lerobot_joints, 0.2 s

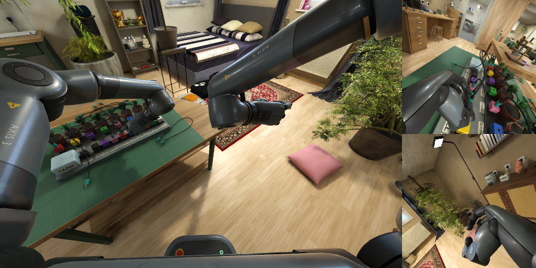R joints 141 45 -134 117 -97 101 38, 501 -245 264, 83 -43 -35, -47 -88 -1, 5, tips 17 31 107, 25 62 109, 6 44 75, -13 40 66. L joints 99 44 -117 69 -96 102 35, 592 322 92, 46 67 -58, 88 -44 19, 0, tips 17 -35 107, 25 -57 109, 6 -45 63, -14 -43 56. Torso joints 511. Base. Head -1 47. Camera 130 -2 525, 68 -2 -74, -3 -100 0
{"right_j1.pos": 141.2, "right_j2.pos": 45.2, "right_j3.pos": -133.6, "right_j4.pos": 117.0, "right_j5.pos": -97.5, "right_j6.pos": 100.6, "right_j7.pos": 38.3, "right_grip.pos": 6, "right_thumb_x.pos": 17.3, "right_thumb_y.pos": 31.1, "right_thumb_z.pos": 107.3, "right_index_x.pos": 25.3, "right_index_y.pos": 62.0, "right_index_z.pos": 108.6, "right_middle_x.pos": 5.6, "right_middle_y.pos": 44.1, "right_middle_z.pos": 74.9, "right_ring_x.pos": -13.1, "right_ring_y.pos": 40.4, "right_ring_z.pos": 66.4, "left_j1.pos": 98.8, "left_j2.pos": 43.8, "left_j3.pos": -117.4, "left_j4.pos": 69.5, "left_j5.pos": -95.9, "left_j6.pos": 102.4, "left_j7.pos": 35.1, "left_grip.pos": 0, "left_thumb_x.pos": 17.3, "left_thumb_y.pos": -34.8, "left_thumb_z.pos": 107.3, "left_index_x.pos": 24.9, "left_index_y.pos": -57.3, "left_index_z.pos": 108.8, "left_middle_x.pos": 5.6, "left_middle_y.pos": -44.7, "left_middle_z.pos": 63.3, "left_ring_x.pos": -13.6, "left_ring_y.pos": -43.0, "left_ring_z.pos": 56.0, "t1.pos": 511.3, "forward.pos": 0.0, "left.pos": 0.0, "turn_left.pos": 0.0, "pan.pos": -1.5, "tilt.pos": 47.4}

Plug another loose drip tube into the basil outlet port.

{"right_j1.pos": 141.2, "right_j2.pos": 45.2, "right_j3.pos": -133.6, "right_j4.pos": 117.0, "right_j5.pos": -97.4, "right_j6.pos": 100.6, "right_j7.pos": 38.3, "right_grip.pos": 6, "right_thumb_x.pos": 16.8, "right_thumb_y.pos": 30.6, "right_thumb_z.pos": 107.2, "right_index_x.pos": 25.3, "right_index_y.pos": 62.1, "right_index_z.pos": 108.5, "right_middle_x.pos": 5.6, "right_middle_y.pos": 44.1, "right_middle_z.pos": 75.0, "right_ring_x.pos": -13.2, "right_ring_y.pos": 40.4, "right_ring_z.pos": 66.5, "left_j1.pos": 98.8, "left_j2.pos": 43.8, "left_j3.pos": -117.4, "left_j4.pos": 69.5, "left_j5.pos": -95.9, "left_j6.pos": 102.4, "left_j7.pos": 35.1, "left_grip.pos": 0, "left_thumb_x.pos": 19.1, "left_thumb_y.pos": -41.1, "left_thumb_z.pos": 104.3, "left_index_x.pos": 23.9, "left_index_y.pos": -49.4, "left_index_z.pos": 103.9, "left_middle_x.pos": 5.6, "left_middle_y.pos": -44.7, "left_middle_z.pos": 63.2, "left_ring_x.pos": -13.4, "left_ring_y.pos": -42.5, "left_ring_z.pos": 56.0, "t1.pos": 511.3, "forward.pos": 0.0, "left.pos": 0.0, "turn_left.pos": 0.0, "pan.pos": -1.5, "tilt.pos": 47.4}
